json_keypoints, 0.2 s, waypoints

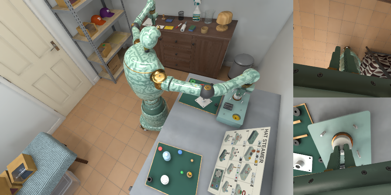R 576 -486 120, 0 1 -100, 64 -77 -1, 11. L 364 659 233, -1 0 -100, 62 -78 -1, 11. Base. Camera -110 -863 1072, 4 58 -81, 92 -34 -19
{"right": {"points": [575.5, -487.6, 239.7, 566.1, -474.3, 119.7, 586.0, -498.2, 119.6]}, "left": {"points": [365.1, 658.9, 353.3, 373.6, 647.4, 233.1, 354.5, 671.5, 233.4]}, "base": [0.0, 0.0, 0.000]}

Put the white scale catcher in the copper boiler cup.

{"right": {"points": [575.4, -487.5, 218.7, 566.9, -475.4, 98.8, 584.8, -497.0, 98.7]}, "left": {"points": [365.2, 658.9, 353.2, 373.6, 647.3, 233.1, 354.5, 671.4, 233.3]}}
